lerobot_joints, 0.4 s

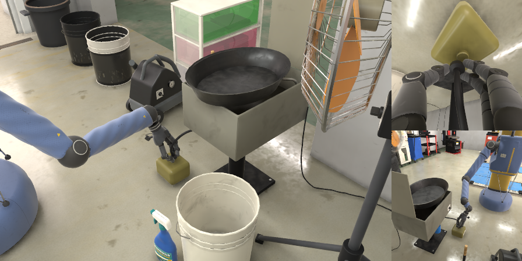R joints 34 26 -39 66 -46 -71 37, 889 -367 144, 25 -36 -90, 82 57 1, 23, tips 0 -26 176, 15 23 178, -15 17 177. Torso joints 323. Camera 71 -1564 1388, 50 62 -60, 77 -64 -2
{"j1.pos": 33.9, "j2.pos": 26.2, "j3.pos": -39.3, "j4.pos": 65.8, "j5.pos": -45.8, "j6.pos": -70.8, "j7.pos": 37.2, "grip.pos": 15, "thumb_x.pos": 0.0, "thumb_y.pos": -25.8, "thumb_z.pos": 175.7, "index_x.pos": 15.2, "index_y.pos": 22.6, "index_z.pos": 177.9, "middle_x.pos": -15.2, "middle_y.pos": 16.9, "middle_z.pos": 176.7, "t1.pos": 323.4}

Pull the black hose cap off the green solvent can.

{"j1.pos": 34.0, "j2.pos": 24.1, "j3.pos": -36.9, "j4.pos": 60.5, "j5.pos": -39.6, "j6.pos": -78.3, "j7.pos": 44.1, "grip.pos": 6, "thumb_x.pos": 0.0, "thumb_y.pos": -0.4, "thumb_z.pos": 165.1, "index_x.pos": 15.2, "index_y.pos": 0.5, "index_z.pos": 168.8, "middle_x.pos": -15.2, "middle_y.pos": 1.1, "middle_z.pos": 170.8, "t1.pos": 323.5}
